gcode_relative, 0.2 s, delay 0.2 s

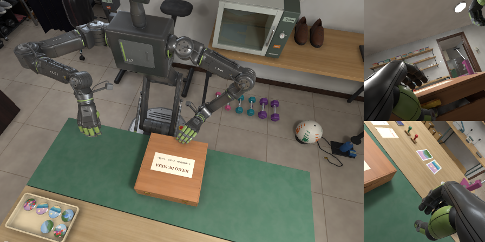R 481 -53 1047, 0 0 -100, 93 37 0, 19, tips 15 30 124, 21 63 125, 4 63 125, -12 64 121, -27 66 110. L 345 274 870, 76 -44 -48, -54 -2 -84, 54, tips 15 -13 125, 21 -81 125, 4 -81 125, -13 -82 121, -28 -84 109. Base. Camera 861 398 1864, -53 -12 -84, -24 97 1

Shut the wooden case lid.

T2 G91 G1 X-2.3 Y0.3 Z-4.5 A0.0 B0.0 C0.0 S52.5
